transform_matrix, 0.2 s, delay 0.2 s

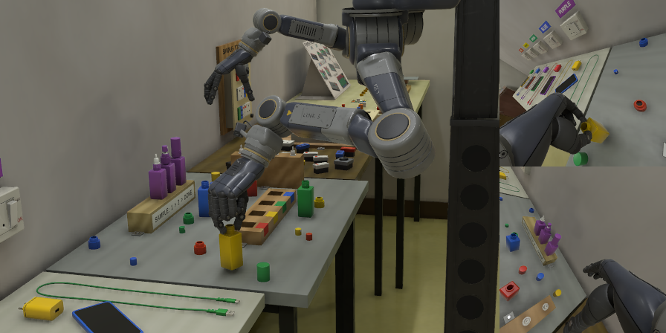R 541 -219 245, 0 0 -100, 88 48 0, 96, tips 15 -12 123, 21 106 124, 4 106 125, -13 107 122, -28 104 102. L 344 382 96, 0 0 -100, -65 -76 1, 7, tips 15 -31 124, 16 -62 125, 6 -44 74, -10 -40 66, -21 -39 59. Base. Camera -116 1641 576, 30 -92 -26, -95 -30 -4
right matrix: -0.478 0.878 0.004 0.541 0.878 0.478 0.001 -0.219 -0.001 0.004 -1.000 0.245; gripper: 0.096; thumb: 0.015 -0.012 0.123; index: 0.021 0.106 0.124; middle: 0.004 0.106 0.125; ring: -0.013 0.107 0.122; little: -0.028 0.104 0.102
left matrix: 0.763 -0.646 -0.004 0.344 -0.646 -0.763 -0.003 0.382 -0.001 0.005 -1.000 0.096; gripper: 0.007; thumb: 0.015 -0.031 0.124; index: 0.016 -0.062 0.125; middle: 0.006 -0.044 0.074; ring: -0.010 -0.040 0.066; little: -0.021 -0.039 0.059
base: 0.000 0.000 0.000

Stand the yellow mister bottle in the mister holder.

right matrix: -0.477 0.879 0.003 0.542 0.879 0.477 0.001 -0.219 -0.001 0.003 -1.000 0.244
left matrix: 0.572 -0.820 -0.024 0.350 -0.820 -0.572 -0.023 0.329 0.005 0.033 -0.999 0.146; gripper: 0.000; thumb: 0.016 -0.044 0.120; index: 0.018 -0.050 0.122; middle: 0.006 -0.044 0.070; ring: -0.010 -0.040 0.060; little: -0.021 -0.040 0.055
